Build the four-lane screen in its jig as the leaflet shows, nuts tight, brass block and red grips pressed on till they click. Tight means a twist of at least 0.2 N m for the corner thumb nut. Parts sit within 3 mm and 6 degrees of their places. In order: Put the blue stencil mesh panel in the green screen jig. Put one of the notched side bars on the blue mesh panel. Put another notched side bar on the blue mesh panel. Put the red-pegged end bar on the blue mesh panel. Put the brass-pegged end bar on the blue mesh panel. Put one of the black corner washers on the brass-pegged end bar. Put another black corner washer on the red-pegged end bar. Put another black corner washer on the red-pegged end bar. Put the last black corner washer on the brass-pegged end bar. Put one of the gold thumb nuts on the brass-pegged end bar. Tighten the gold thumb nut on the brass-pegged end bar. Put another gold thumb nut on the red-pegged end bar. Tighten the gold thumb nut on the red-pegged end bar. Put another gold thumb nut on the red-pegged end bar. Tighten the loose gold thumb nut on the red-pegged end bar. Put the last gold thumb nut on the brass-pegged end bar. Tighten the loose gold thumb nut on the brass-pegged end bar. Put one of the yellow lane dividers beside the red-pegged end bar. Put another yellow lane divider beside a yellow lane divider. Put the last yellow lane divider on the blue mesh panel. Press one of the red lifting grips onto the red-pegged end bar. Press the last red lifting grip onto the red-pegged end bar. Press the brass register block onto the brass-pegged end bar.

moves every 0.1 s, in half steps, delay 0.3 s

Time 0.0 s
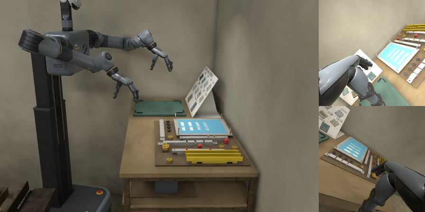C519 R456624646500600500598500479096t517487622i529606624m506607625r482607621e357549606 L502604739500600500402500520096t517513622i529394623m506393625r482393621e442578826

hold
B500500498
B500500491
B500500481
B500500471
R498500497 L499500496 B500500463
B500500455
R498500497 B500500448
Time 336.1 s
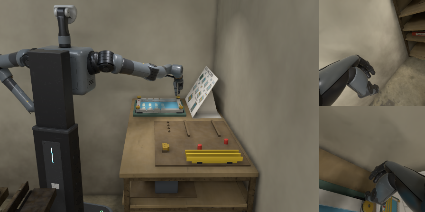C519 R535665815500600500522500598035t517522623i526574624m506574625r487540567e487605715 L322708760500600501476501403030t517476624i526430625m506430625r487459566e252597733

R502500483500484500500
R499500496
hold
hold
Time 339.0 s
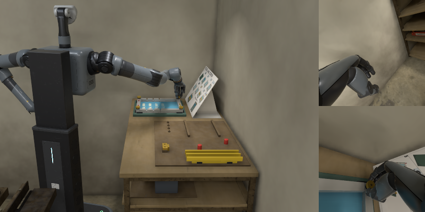C519 R537669804499600500561500579016t517531623i525565624m506562624r487540562e490612701 L322707760500600501476501403030t517476624i526430625m506430625r487459566e252597733

R500498503500592500500
R500498503499568498500
R500498503499530498500t504529489m500488495r500501498
L500500500
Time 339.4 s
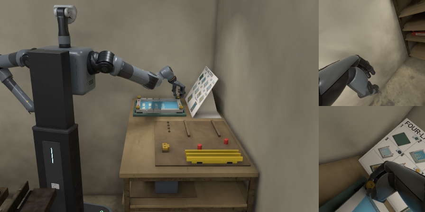C519 R537669804499600501595500531016t516530623i525565624m506562624r487541559e485616707 L322707760500600501476501403030t517476624i526430625m506430625r487459566e252597733

R500498500
R500498500
R500498500498512501500
R500498500498530501500
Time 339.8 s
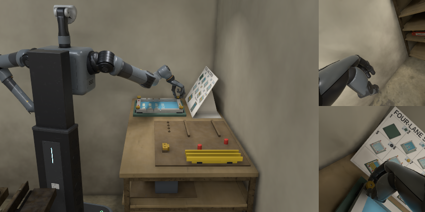C519 R536669805500600501599500510016t516530623i525564624m506562624r487542557e481617715 L322708760500600501476501403030t517476624i526430625m506430625r487459566e252597733

R501498502500546500500
R501500502500558500500
R501498502500552500500e447460578
R500498500499528498500
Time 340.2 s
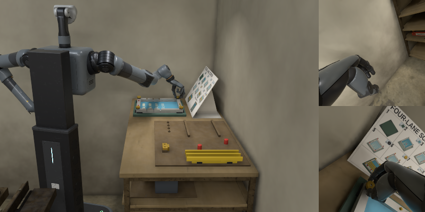C519 R536669805500600501599500490016t516530623i525564624m506562624r487542556e476615723 L322708760500600501476501403030t517476624i526430625m506430625r487459566e252597733

R500498500
hold
hold
Rt503516495i499492498m500493497
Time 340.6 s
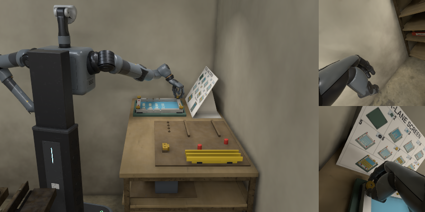C519 R536669805500600500594500467016t516530623i525564624m506562624r487542556e469610733 L322708760500600501476501403030t517476624i526430625m506430625r487459566e252597733

R500496500t500502500i500499500m500499500
Rt500499500i500501500m500501500
Rt500499500i500501500m500501500
Rt500499499i500502499m500502499
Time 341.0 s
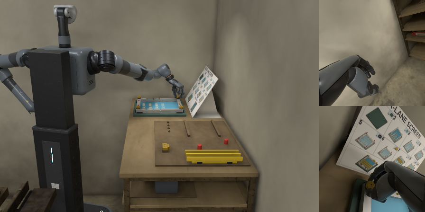C519 R536669805500600500594500467018t516530623i525565625m506563625r487542556e469610733 L322708760500600501476501403030t517476624i526430625m506430625r487459566e252597733

Rt500498500i500503500m500502500
Rt501495500i500505500m500506500r500499503
R500502500500496500500r500499505
R500504500501472502500t501497500i500501500r500500507
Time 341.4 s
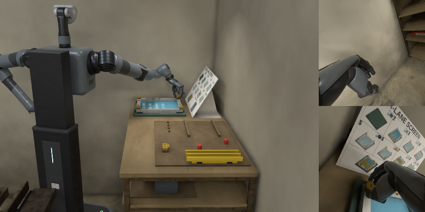C519 R536669805500600500594500467022t515527623i525567624m506565624r487542556e469610733 L322708760500600501476501403030t517476624i526430625m506430625r487459566e252597733

R500502497501446502500t501500500r500499506e556542422
R502498496500430500500r500499505
R502498496500420500500
R500500497501414502500r500500502
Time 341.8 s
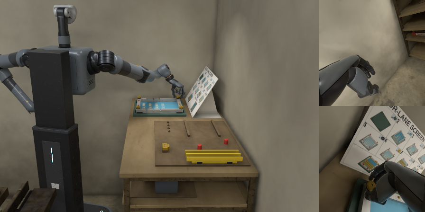C519 R536669805500600500598500481031t516523623i526571625m506570625r487541562e473612729 L322708760501600501476501403030t517476624i526430625m506430625r487459566e252597733

R499500498501410502500
R499500498501410502500
R500500500501412502500
R500500500501412502500
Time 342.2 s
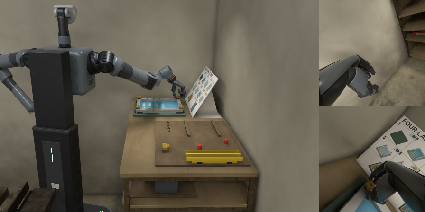C519 R537669805500600500592500540030t517524623i526570624m506570625r487540566e483617710 L322708760500600501476501403030t517476624i526430625m506430625r487459566e252597733

R502498499501416502500
R502498499501420502500
R503498500501422502500
R503498500501426502500
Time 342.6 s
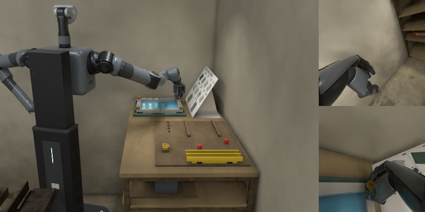C519 R537669804500600499547501588030t517524623i526570624m506570625r487540567e489614701 L322707760500600501476501403030t517476624i526430625m506430625r487459566e252597733

R498498501501452502500
R497498502502482499500
R499500498500496500500
hold
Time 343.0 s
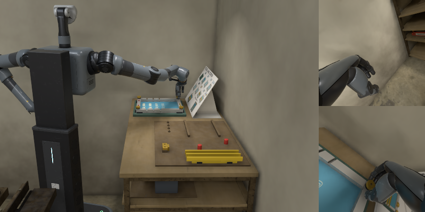C519 R537669804499600500494500600030t517524623i526571625m506570625r487540567e488609709 L322708760500600501476501403030t517476624i526430625m506430625r487459566e252597733

hold
hold
R501498502t500502500i500498500m500497500
Rt500505500i500496500m500495500
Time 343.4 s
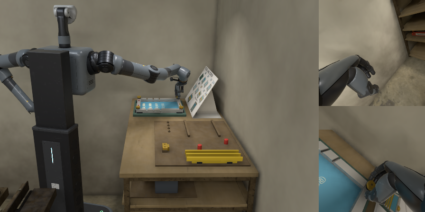C519 R537669804499600500490500600030t517524623i526570625m506570625r487540567e487608712 L322707760500600501476501403030t517476624i526430625m506430625r487459566e252597733

Ri500496500m500495500
R500500497t500504500i500495500m500497500
Rt500503500i500501500m500500499
R503502498500504500500t500504500i500501500
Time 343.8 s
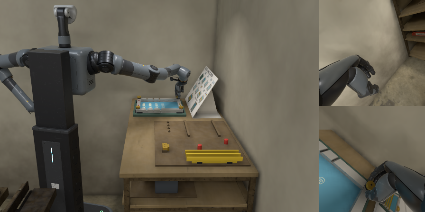C519 R537668804499600500490500600023t517527623i525568625m506567625r487540567e487608713 L322708760500600501476501403030t517476624i526430625m506430625r487459566e252597733

R503502498500522500500
R500500497500544500500t500503499i500496499m500497499
R497502500500564500500t501513496i499489498m500492498r500500498e511532446
R498500501500576500500t503523491i499483495m500487495r500500497e495544461
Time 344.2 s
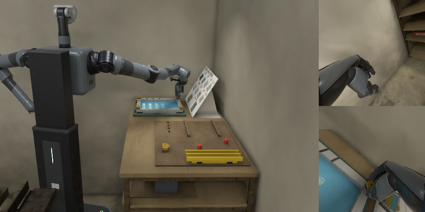C519 R537669804499600500494500600021t517530624i525569625m506567624r487540567e487608712 L322708760500600501476501403030t517476624i526430625m506430625r487459566e252597733

R497500502500584500500t504526490i499482495m500487495
R497500502500586500500t504527489r500500497
R497500502502588499500r500500497
R498500501500584497500t505527489
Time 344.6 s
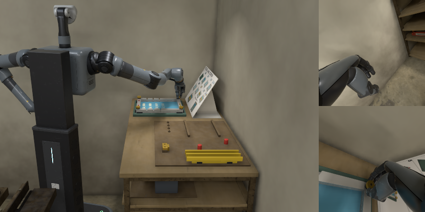C519 R537669804499600500542501591016t516532623i525567625m506563623r487540564e489614702 L322708760500600501476501403030t517476624i526430625m506430625r487459566e252597733

R500498503499554498500r500500497
R501498502500522500500
R501498502500504500500
Rt506527489r500501498
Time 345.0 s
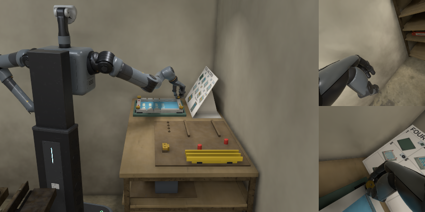C519 R536669804500600501587500550016t515532623i525566625m506563624r487540561e484620705 L322708760500600501476501403030t517476624i526430625m506430625r487459566e252597733

R501498502500502500500
R501498502500518500500
R501500502498540501500t506527489r500501498
R501500502498562501500
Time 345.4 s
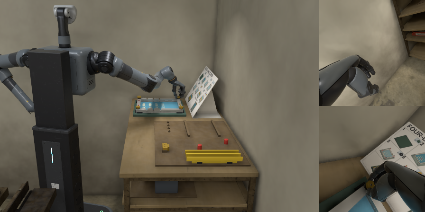C519 R536669804500600501589500546016t515532623i525566625m506563623r487541559e483620707 L322707760500600501476501403030t517476624i526430625m506430625r487459566e252597733

R502500503500574500500
R502500503499574498500
R502502503497570500500
R501500502498556501500e449446584
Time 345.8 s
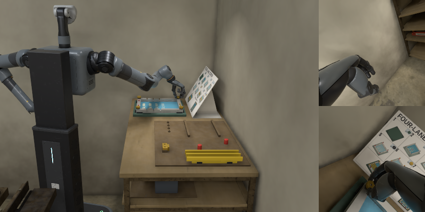C519 R536669805500600501600500506016t516532623i525566625m506562623r487542556e477620718 L322708760500600501476501403030t517476624i526430625m506430625r487459566e252597733

R503498500500530500500
hold
hold
Rt507529488m500491496r500501500
